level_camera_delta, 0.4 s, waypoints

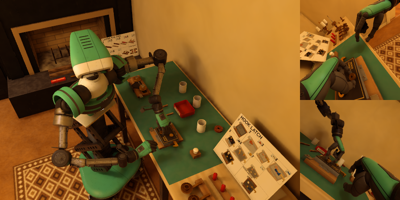R -14 1312 1007, 61 68 39, 57 -73 38, 20, tips 15 22 124, 15 71 125, 6 43 74, -10 40 66, -21 40 59. L 39 1332 1150, -1 100 1, -52 -1 86, 10, tips 15 -30 124, 15 -65 125, 7 -44 65, -10 -42 59, -22 -41 53. Base. Camera 1389, -2 68 74, 100 3 0

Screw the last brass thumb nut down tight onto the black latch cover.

R500500500500500500499t500501500i500500500m500500499r500500500l499500499 L501499500499565500490t500490497i502512497m500500498r499499497l500499498 B500500500
